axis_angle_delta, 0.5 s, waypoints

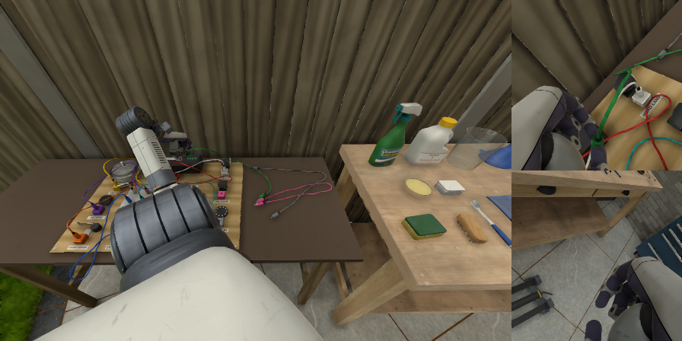R 393 -471 1092, 0 0 -100, 100 0 0, 6, tips 18 32 106, 18 62 108, 7 44 74, -10 40 66, -22 39 59. L 171 709 959, 8 -21 -97, -82 -57 5, 2, tips 18 -35 106, 19 -58 108, 7 -45 62, -10 -43 56, -22 -42 51. Base. Head 58 43. Camera 94 70 1448, 38 62 -69, 85 -52 0

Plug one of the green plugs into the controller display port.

right position: 0.0 0.0 0.0; rotation: -0.95 0.29 -0.09 0.1; gripper: 0.7; thumb: 0.0 0.0 0.0; index: 0.0 0.0 0.0; middle: 0.0 0.0 0.0; ring: 0.0 0.0 0.0; little: 0.0 0.0 0.0
left position: -11.2 -0.1 -2.8; rotation: -0.78 -0.61 -0.14 21.2; gripper: 0.0; thumb: 0.4 -2.6 -2.1; index: 0.6 2.5 -2.1; middle: 0.0 0.0 0.0; ring: 0.0 0.1 0.0; little: 0.0 0.0 0.0
base: 0.0 0.0 0.0
head: -0.1 0.0
